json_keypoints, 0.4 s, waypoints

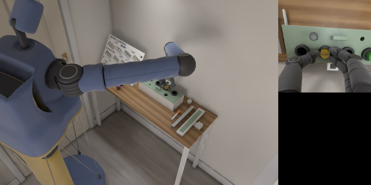R 754 -495 122, 0 1 -100, 27 96 1, 26, tips 0 -26 177, 15 23 178, -15 22 178. Base. Camera -536 -935 1441, 61 32 -72, 47 -88 0
{"arm": {"points": [753.2, -496.3, 241.8, 747.6, -517.4, 121.6, 760.1, -473.1, 122.1], "thumb": [0.0, -25.9, 177.0], "index": [15.2, 22.7, 177.9], "middle": [-15.2, 22.5, 177.9]}, "base": [0.0, 0.0, 0.000]}

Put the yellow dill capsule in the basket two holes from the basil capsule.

{"arm": {"points": [753.2, -496.2, 242.3, 745.8, -522.8, 122.1, 761.9, -467.9, 122.6], "thumb": [0.0, -29.5, 176.0], "index": [15.2, 29.3, 177.9], "middle": [-15.2, 30.5, 177.9]}, "base": [-0.3, 0.6, 0.000]}
